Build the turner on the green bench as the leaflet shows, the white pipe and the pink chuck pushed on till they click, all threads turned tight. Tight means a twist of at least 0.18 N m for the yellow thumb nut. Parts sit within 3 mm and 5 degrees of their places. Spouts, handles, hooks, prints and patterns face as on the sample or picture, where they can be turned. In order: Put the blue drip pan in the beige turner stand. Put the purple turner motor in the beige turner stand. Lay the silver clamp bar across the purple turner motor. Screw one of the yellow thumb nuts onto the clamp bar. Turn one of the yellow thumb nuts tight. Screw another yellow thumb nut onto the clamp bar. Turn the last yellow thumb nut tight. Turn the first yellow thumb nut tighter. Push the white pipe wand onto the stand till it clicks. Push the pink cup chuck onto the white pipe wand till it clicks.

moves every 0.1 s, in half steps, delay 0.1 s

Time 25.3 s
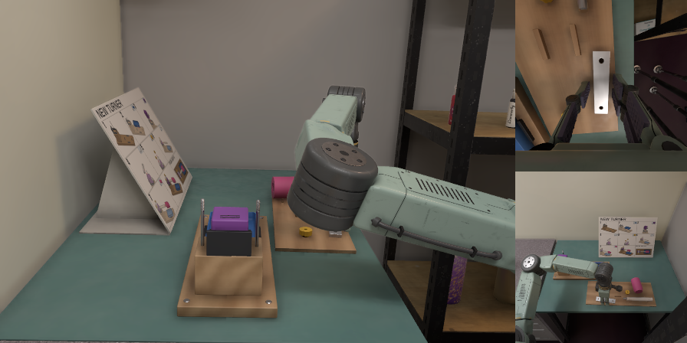C516 R540592485500600505599501489037e522545394

hold
hold
hold
hold
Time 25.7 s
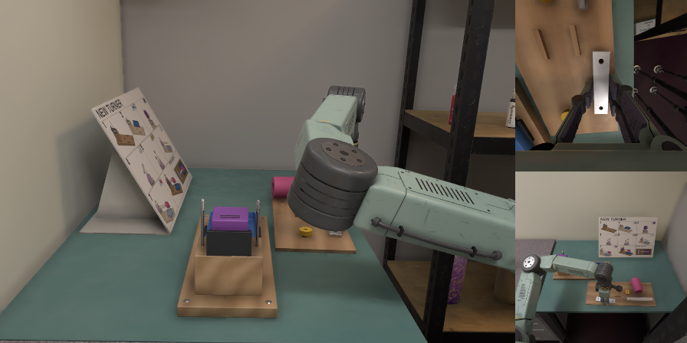C516 R540592485500600505599501488024e522545394

hold
hold
hold
R497484497500498500500
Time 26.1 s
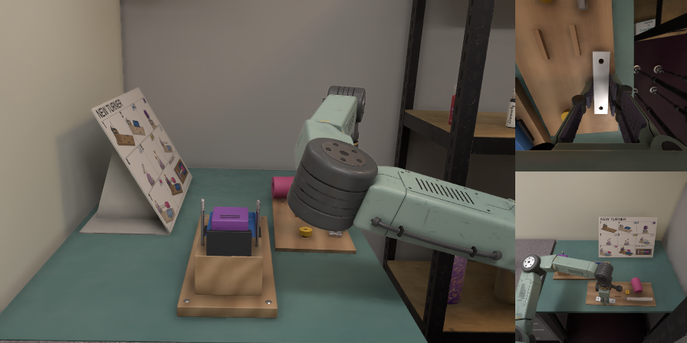C516 R540592485500600505599501488024e522545394

R492470491501494501500
R475456471506478509500
R454448447511458517500
R434440427515444521500
